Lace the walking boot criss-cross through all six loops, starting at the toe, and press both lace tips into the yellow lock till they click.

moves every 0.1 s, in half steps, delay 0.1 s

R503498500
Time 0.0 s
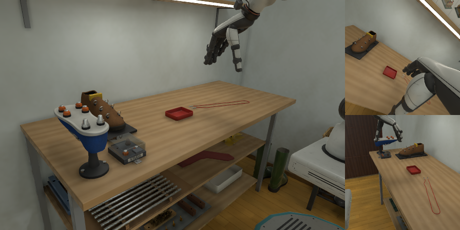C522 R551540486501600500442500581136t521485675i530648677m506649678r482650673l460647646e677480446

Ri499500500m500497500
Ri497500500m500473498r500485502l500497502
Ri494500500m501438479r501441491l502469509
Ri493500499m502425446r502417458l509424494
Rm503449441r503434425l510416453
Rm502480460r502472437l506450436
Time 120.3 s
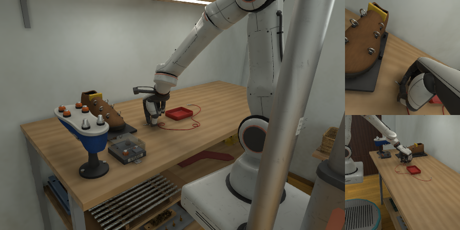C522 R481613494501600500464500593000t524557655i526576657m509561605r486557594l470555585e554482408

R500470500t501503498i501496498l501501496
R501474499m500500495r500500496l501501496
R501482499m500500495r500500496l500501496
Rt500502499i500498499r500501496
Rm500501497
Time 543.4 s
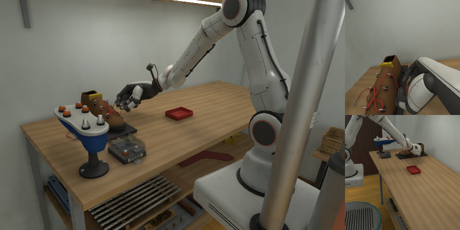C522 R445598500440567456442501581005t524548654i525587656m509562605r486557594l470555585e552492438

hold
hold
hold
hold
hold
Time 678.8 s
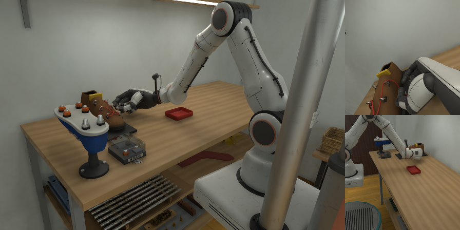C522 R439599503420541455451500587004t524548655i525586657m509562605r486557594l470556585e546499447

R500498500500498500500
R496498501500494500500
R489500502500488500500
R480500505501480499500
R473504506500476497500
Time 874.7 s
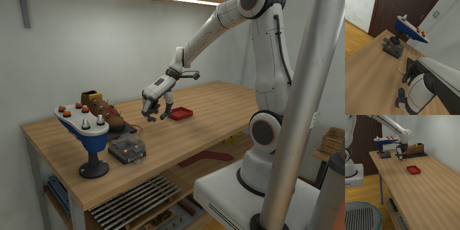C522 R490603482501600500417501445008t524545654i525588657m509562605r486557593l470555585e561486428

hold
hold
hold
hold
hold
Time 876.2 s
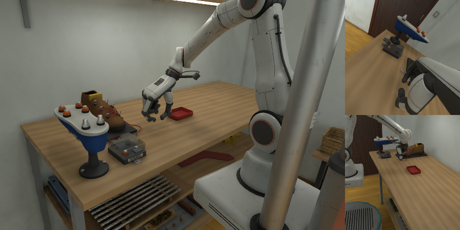C522 R490603482501600500417501445008t524545654i525588657m509562605r486557593l470555585e561486428

hold
hold
hold
hold
hold
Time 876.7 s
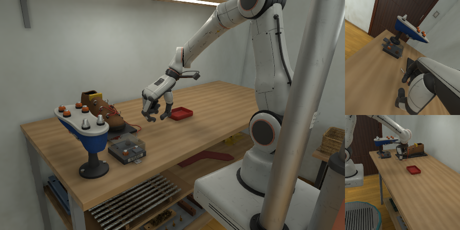C522 R490603482501600500417501445008t524545654i525588657m509562605r486557593l470555585e561486428

hold
hold
hold
hold
hold
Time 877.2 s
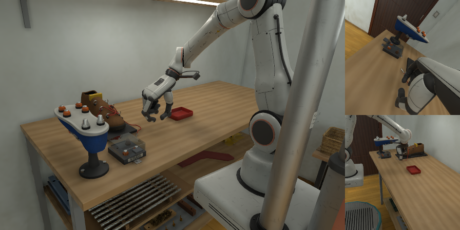C522 R490603482501600500417501445008t524545654i525588657m509562605r486557593l470555585e561486428

hold
hold
hold
hold
hold
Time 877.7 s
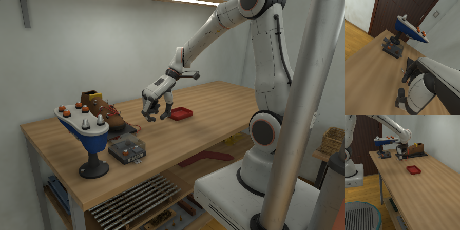C522 R490603482501600500417501445008t524545654i525588657m509562605r486557593l470555585e561486428

hold
hold
hold
hold
hold
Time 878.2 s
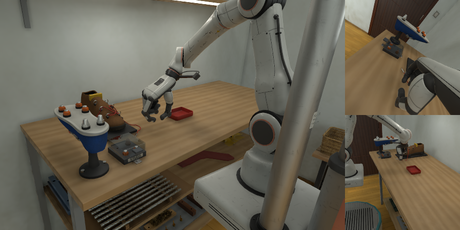C522 R490603482501600500417501445008t524545654i525588657m509562605r486557593l470555585e561486428

hold
hold
hold
hold
hold
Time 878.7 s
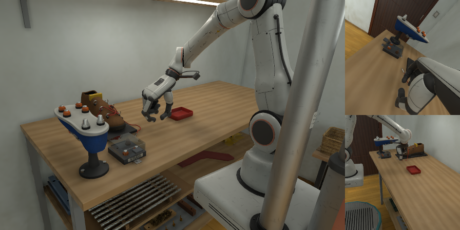C522 R490603482501600500417501445008t524545654i525588657m509562605r486557593l470555585e561486428

hold
hold
hold
hold
hold
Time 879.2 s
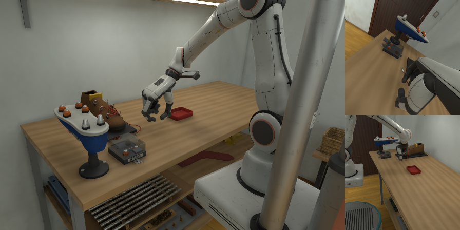C522 R490603482501600500417501445008t524545654i525588657m509562605r486557593l470555585e561486428

hold
hold
hold
hold
hold
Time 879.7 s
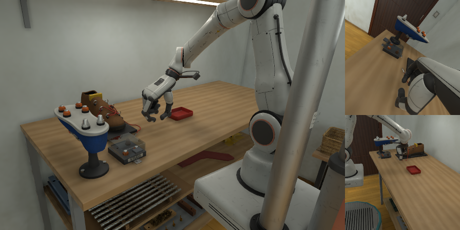C522 R490603482501600500417501445008t524545654i525588657m509562605r486557593l470555585e561486428

hold
hold
hold
hold
hold
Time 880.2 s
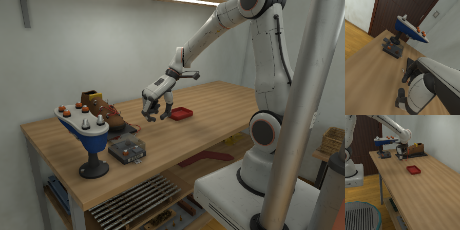C522 R490603482501600500417501445008t524545654i525588657m509562605r486557593l470555585e561486428

hold
hold
hold
hold
hold
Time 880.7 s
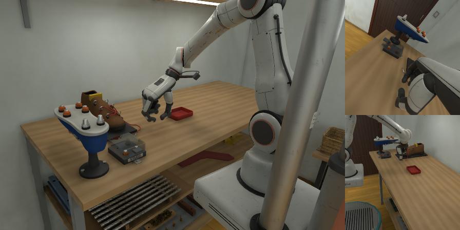C522 R490603482501600500417501445008t524545654i525588657m509562605r486557593l470555585e561486428

hold
hold
hold
hold
hold
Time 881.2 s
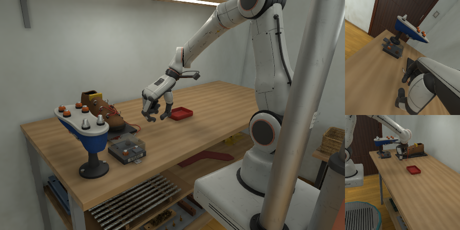C522 R490603482501600500417501445008t524545654i525588657m509562605r486557593l470555585e561486428

hold
hold
hold
hold
R499498499502504496500t500503500i500497500
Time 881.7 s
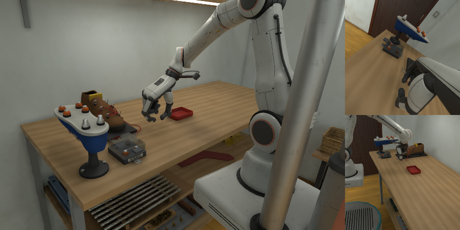C522 R490603482501600500417501445008t524545654i525588657m509562605r486557593l470555585e561486428

R494498497503512492500t500503499i500497499m500500499r500500499l500500499
R486498494508522485500t500502500i500498500m500500501r500500501l500501500
R483500494511532479500t500501500i500498499m500501500r500501500
R481500491511538479500t500500501i500499500m500501501r500500501l501500501
R479500492512542481500
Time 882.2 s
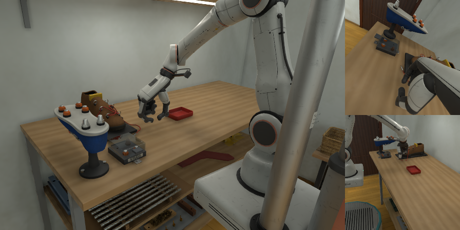C522 R487603482517598504408517466004t524548654i525585656m509562605r486557594l470556585e561484423

R480498493513546488500
R482498495513548494500
R483498494513548499500
R483498494514548504500
R486498494511548509500
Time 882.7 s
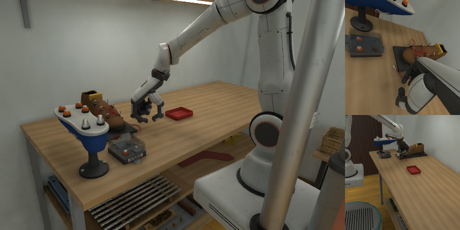C522 R482603480526596505404525513005t524548655i525585657m509562605r486557594l470555585e563482415

R486498494509546513500
R487498495508544517500
R487498495506544522500
R490500495503542524500
R490502495500538524500
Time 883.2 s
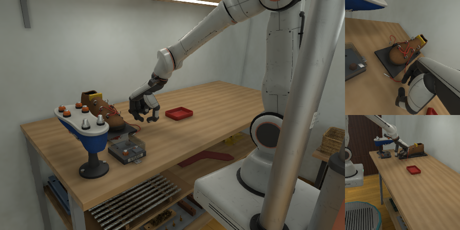C522 R477603479511599501416509553005t524548655i525585657m509562605r486557594l470555585e569481409

R492506494501528518500
R492512491499518514500
R493514493501508507500
R496510496501502501500
hold
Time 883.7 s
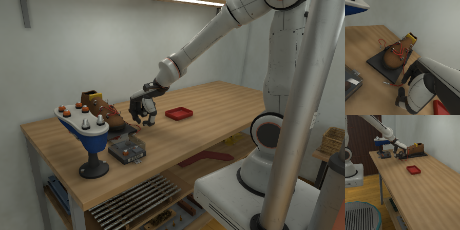C522 R474606477500600500424500565005t524548655i525585657m509562605r486557594l470555585e569481408

R501500499
hold
hold
hold
hold
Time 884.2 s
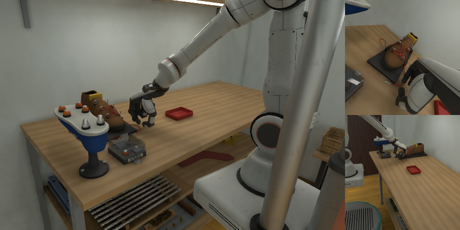C522 R474606477500600500424500565005t524548655i525585657m509562605r486557594l470555585e569481408

hold
hold
hold
hold
hold
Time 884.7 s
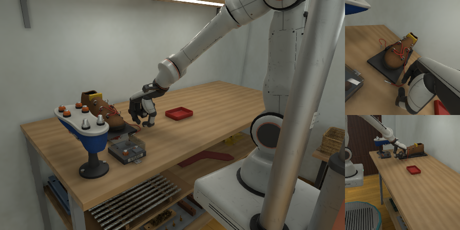C522 R474606477500600500424500565005t524548655i525585657m509562605r486557594l470555585e569481408

hold
hold
hold
hold
hold
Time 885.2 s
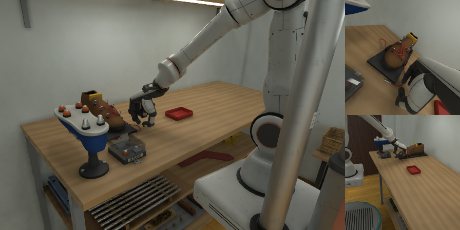C522 R474606477500600500424500565005t524548655i525585657m509562605r486557594l470555585e569481408

hold
hold
hold
hold
hold
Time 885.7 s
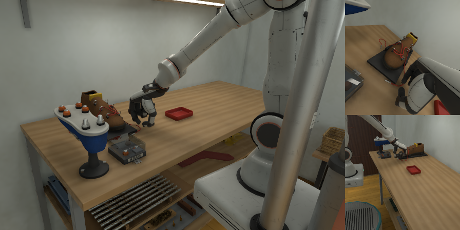C522 R474606477500600500424500565005t524548655i525585657m509562605r486557594l470555585e569481408

hold
hold
hold
hold
hold
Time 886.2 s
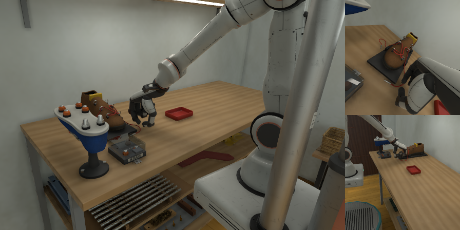C522 R474606477500600500424500565005t524548655i525585657m509562605r486557594l470555585e569481408

hold
hold
hold
hold
hold
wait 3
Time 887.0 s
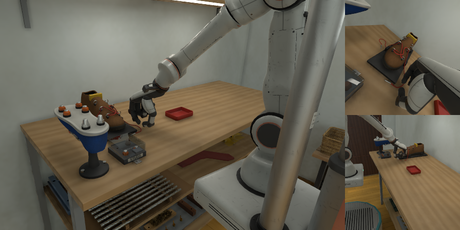C522 R474606477500600500424500565005t524548655i525585657m509562605r486557594l470555585e569481408

hold
hold
hold
hold
hold
hold
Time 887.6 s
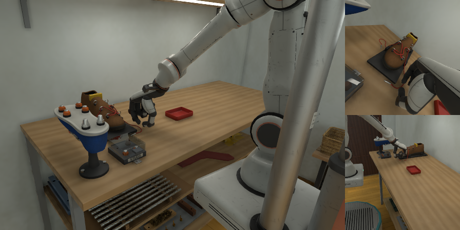C522 R474606477500600500424500565005t524548655i525585657m509562605r486557594l470555585e569481408

hold
hold
R501500501500504500500t500501500i500499500
R500502503499510499500t500502499i500498499m500500499r500500499l500500499
R497504503497516497500t500501500i500499500m499500500
